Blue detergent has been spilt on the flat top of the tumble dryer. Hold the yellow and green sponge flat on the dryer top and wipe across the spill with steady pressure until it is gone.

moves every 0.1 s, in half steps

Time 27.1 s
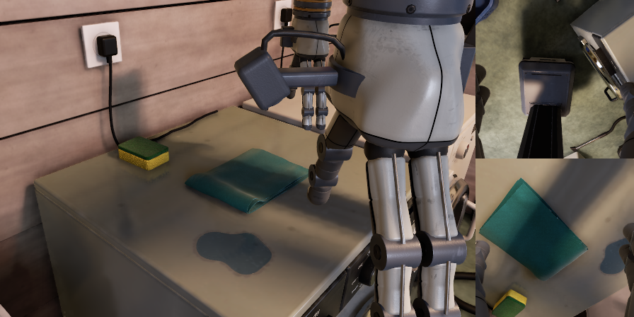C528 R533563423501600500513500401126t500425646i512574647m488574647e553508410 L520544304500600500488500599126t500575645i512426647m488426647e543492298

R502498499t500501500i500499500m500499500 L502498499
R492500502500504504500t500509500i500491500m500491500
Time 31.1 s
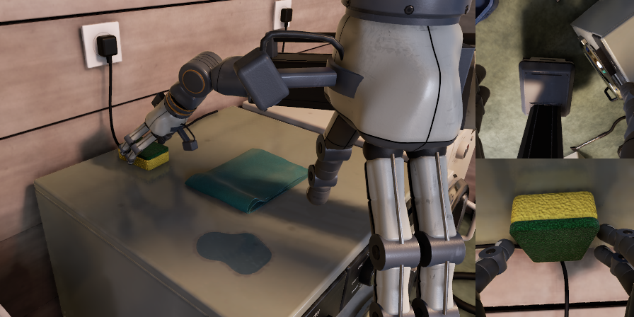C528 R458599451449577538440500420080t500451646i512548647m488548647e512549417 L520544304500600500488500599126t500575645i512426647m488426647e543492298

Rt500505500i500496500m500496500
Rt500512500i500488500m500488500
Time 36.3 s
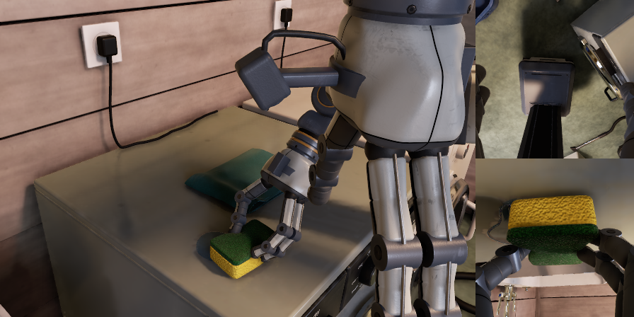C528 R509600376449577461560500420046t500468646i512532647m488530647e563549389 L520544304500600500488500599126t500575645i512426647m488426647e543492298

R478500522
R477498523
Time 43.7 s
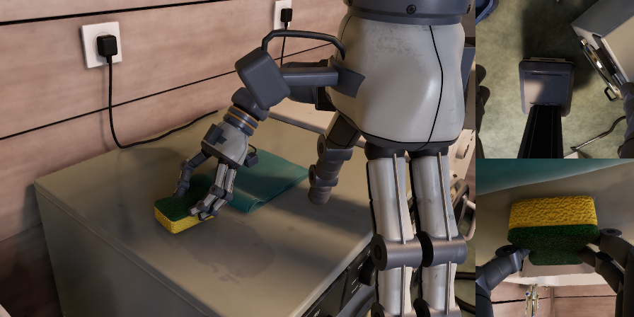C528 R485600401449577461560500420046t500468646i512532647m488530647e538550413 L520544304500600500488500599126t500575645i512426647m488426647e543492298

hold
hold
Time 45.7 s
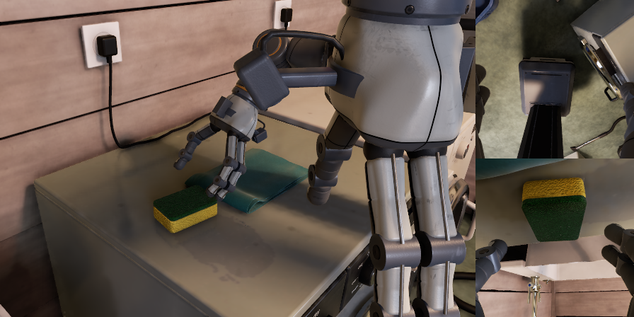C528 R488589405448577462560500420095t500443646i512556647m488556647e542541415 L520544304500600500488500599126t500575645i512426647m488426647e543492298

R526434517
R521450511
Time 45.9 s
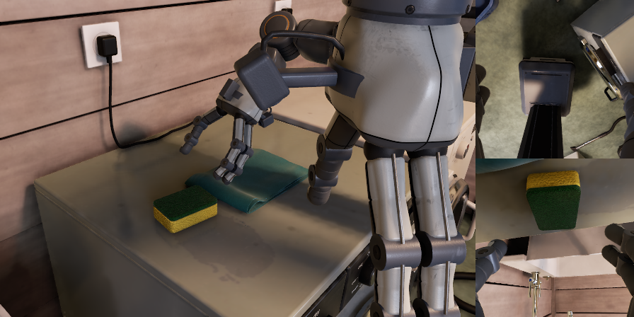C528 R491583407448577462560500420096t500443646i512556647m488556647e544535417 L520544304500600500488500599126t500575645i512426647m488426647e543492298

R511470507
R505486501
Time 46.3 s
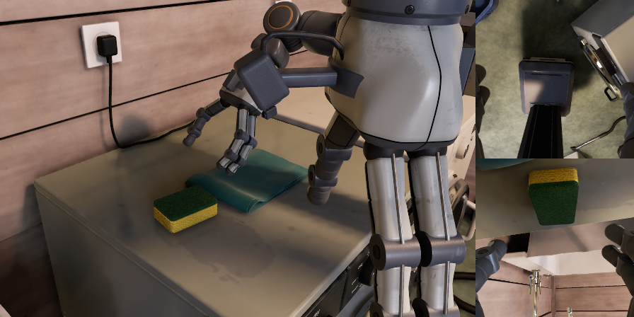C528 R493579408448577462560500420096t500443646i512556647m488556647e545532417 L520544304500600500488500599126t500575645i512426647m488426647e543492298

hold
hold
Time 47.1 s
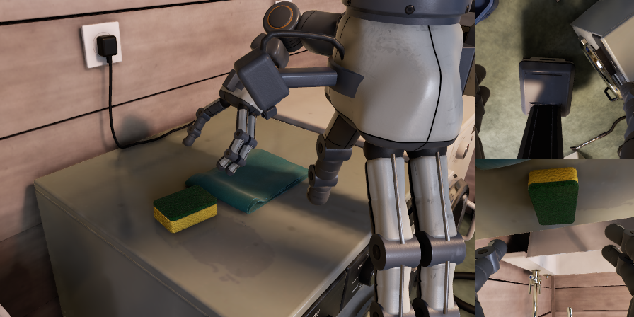C528 R492579408448577462560500420096t500443646i512556647m488556647e545532417 L520544304500600500488500599126t500575645i512426647m488426647e543492298

hold
hold
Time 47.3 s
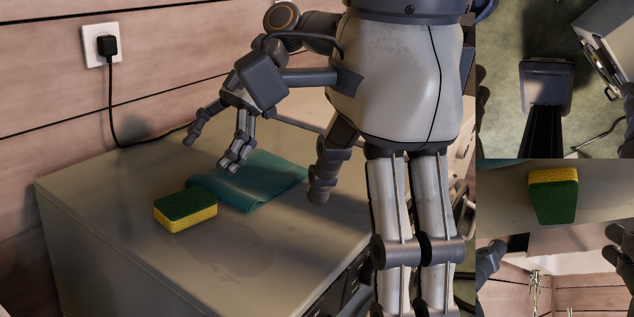C528 R492579408448577462560500420096t500443646i512556647m488556647e545532417 L520544304500600500488500599126t500575645i512426647m488426647e543492298

hold
hold
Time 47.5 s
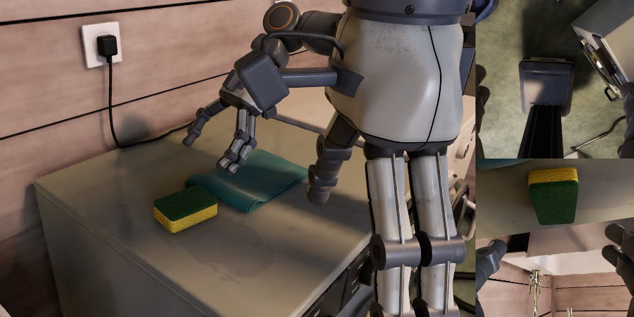C528 R492579408448577462560500420096t500443646i512556647m488556647e545532417 L520544304500600500488500599126t500575645i512426647m488426647e543492298

hold
hold
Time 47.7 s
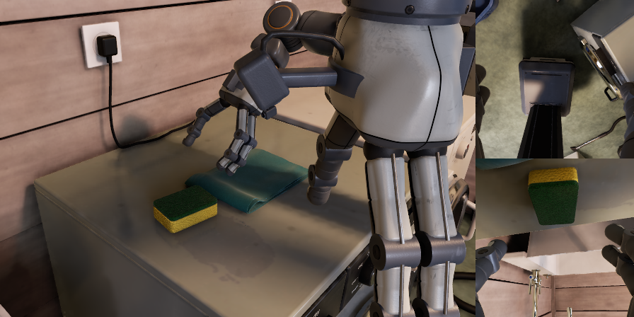C528 R492579408448577462560500420096t500443646i512556647m488556647e545532417 L520544304500600500488500599126t500575645i512426647m488426647e543492298

done
